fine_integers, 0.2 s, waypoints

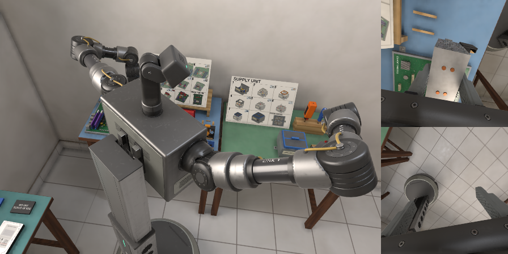R 400 -489 1321, 0 0 -100, 0 -100 0, 110. L 313 519 1057, 0 0 -100, -79 -62 0, 48. Base. Camera -340 -548 2129, 50 47 -73, 72 -69 4
40048,-48944,132057,-31375,-16,39,11000,31280,51881,105698,28221,-13777,15,4781,0,0,0

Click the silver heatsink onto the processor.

40029,-49002,132041,-31381,-16,30,11000,26375,56247,105078,28282,-13651,10,3777,-1,5,4
